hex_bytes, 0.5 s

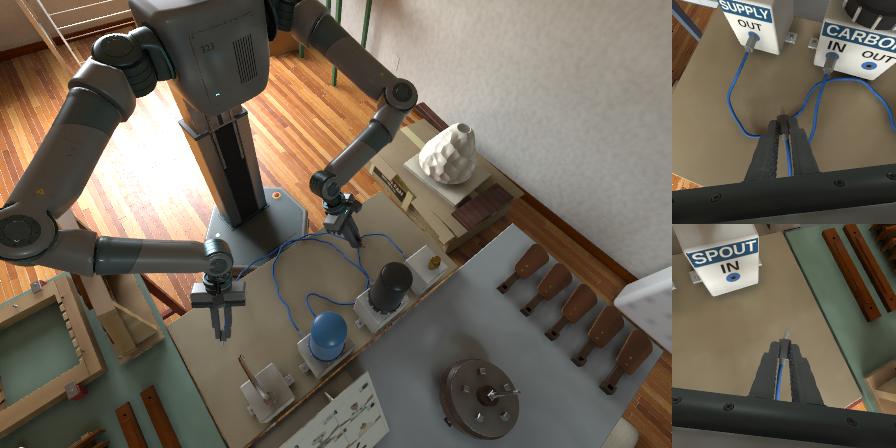R -255 936 203, -5 88 -48, -99 -11 -10, 16. L 125 935 500, 43 88 -20, -43 0 -90, 16. Base. Camera 1017, 5 85 52, 100 -6 0

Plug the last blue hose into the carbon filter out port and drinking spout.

92A6838D3997886413FF986EB8B8AE65E801B16FFF800800800
